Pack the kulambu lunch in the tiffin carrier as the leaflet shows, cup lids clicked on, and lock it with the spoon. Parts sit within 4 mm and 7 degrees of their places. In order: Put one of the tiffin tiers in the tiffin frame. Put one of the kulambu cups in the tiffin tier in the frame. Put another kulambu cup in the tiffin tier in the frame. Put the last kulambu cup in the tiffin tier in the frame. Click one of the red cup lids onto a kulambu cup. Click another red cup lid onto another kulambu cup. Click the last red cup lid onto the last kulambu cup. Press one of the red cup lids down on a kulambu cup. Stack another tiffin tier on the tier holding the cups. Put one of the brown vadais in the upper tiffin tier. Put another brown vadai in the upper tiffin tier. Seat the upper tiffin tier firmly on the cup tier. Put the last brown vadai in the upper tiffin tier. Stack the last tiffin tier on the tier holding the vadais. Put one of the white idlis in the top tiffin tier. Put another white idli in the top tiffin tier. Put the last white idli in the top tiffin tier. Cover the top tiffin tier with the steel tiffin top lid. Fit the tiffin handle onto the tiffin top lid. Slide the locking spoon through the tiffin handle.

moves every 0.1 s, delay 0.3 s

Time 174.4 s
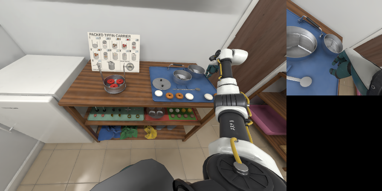C547 R628601397500600500515500599004t515533625i516560626m506543574r490540566l479539560e589572305 E475540

hold
R499498497500500500500
hold
B504492505
B510478513
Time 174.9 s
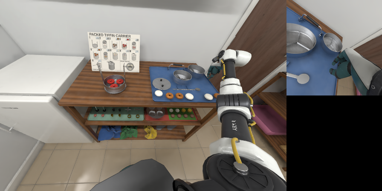C547 R631601396500600500513500599004t515533625i516560626m506543574r490540566l479539560e591570304 E475540

B516465522
B520456528
B523451531
B522452530
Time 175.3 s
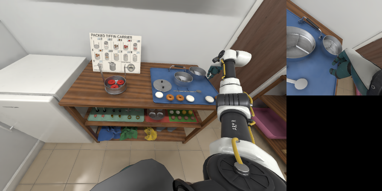C547 R632600397500600501513499599004t515533625i516560626m506543574r490540566l479539560e591570304 E475540

B519459525
B513471518
B506486510
hold
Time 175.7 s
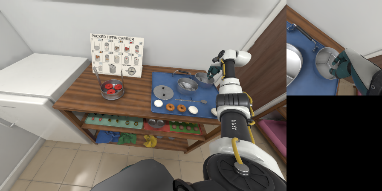C547 R630602396499600500513500599004t515533625i516560626m506543574r490540566l479539560e588570300 E475540

hold
R498498494
hold
hold
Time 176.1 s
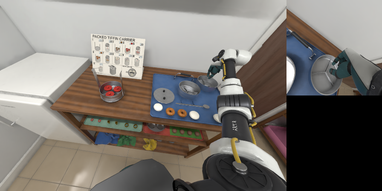C547 R630600396500600500513500599004t515533625i516560626m506543574r490540566l479539560e591571303 E475540

hold
R499497497
hold
hold
